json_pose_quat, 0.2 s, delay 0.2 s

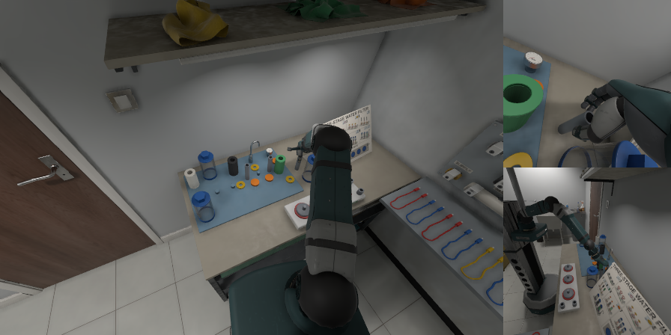R 727 -238 103, 0 0 -100, 94 -35 0, 38, tips 15 19 124, 24 72 125, 6 72 125. Base. Head -10 49. Camera 17 159 893, 65 -11 -75, -17 -98 0
{"arm": {"position": [0.727, -0.238, 0.103], "rotation": [0.000, -0.823, -0.569, 0.001], "gripper": 0.038, "thumb": [0.015, 0.019, 0.124], "index": [0.024, 0.072, 0.125], "middle": [0.006, 0.072, 0.125]}, "base": [0.000, 0.000, 0.000], "head": [-0.175, 0.854]}

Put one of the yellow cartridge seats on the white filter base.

{"arm": {"rotation": [0.001, -0.822, -0.569, 0.000], "gripper": 0.039, "thumb": [0.015, 0.020, 0.124], "index": [0.024, 0.074, 0.126], "middle": [0.007, 0.074, 0.125]}}
